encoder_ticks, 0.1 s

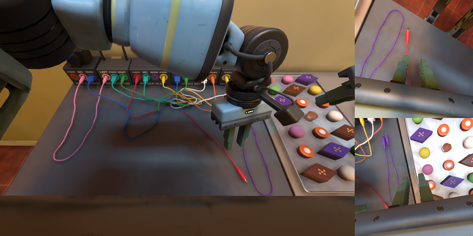R joints 147 80 -97 133 92 -90 53, 414 -346 185, 35 1 -94, 0 -100 0, 19. L joints 138 -8 -104 86 -49 71 99, 344 -140 106, -33 -10 -94, -27 96 -1, 24. Torso joints 388. Base. Head 0 55. Camera 193 0 429, 57 0 -82, 0 -100 0
3719,2959,945,3562,3094,1029,2649,19,3614,1962,863,3032,1490,2857,3169,24,388,0,0,2048,2049,2677

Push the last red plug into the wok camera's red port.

3719,2958,945,3562,3094,1029,2650,19,3594,1925,854,3047,1457,2788,3295,24,388,0,0,2048,2049,2676
